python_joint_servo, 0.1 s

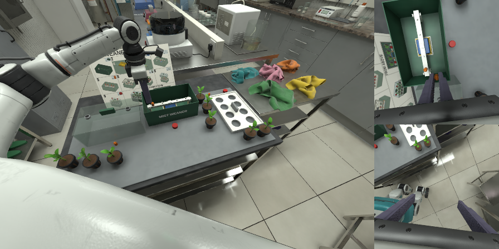R joints 16 135 17 108 -36 103 -155, 273 -346 434, 0 0 -100, 0 -100 0, 128. L joints 80 48 -71 83 82 -101 -24, 524 316 152, -1 0 -100, -84 -55 1, 13. Torso joints 365. Base. Head 16 52. Camera 143 21 527, 60 17 -78, 28 -96 0
right.servo_j([0.281, 2.348, 0.295, 1.886, -0.633, 1.805, -2.700])
right.gripper.move(0.128)
left.servo_j([1.395, 0.844, -1.232, 1.453, 1.434, -1.766, -0.413])
left.gripper.move(0.013)
torso.move(0.365)
base.move(0.000, 0.000, 0.000)
head.move(0.280, 0.899)

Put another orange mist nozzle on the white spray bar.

right.servo_j([0.282, 2.347, 0.295, 1.886, -0.632, 1.806, -2.700])
left.servo_j([1.413, 0.686, -1.249, 1.229, 1.377, -1.735, -0.489])
left.gripper.move(0.000)
head.move(0.277, 0.898)
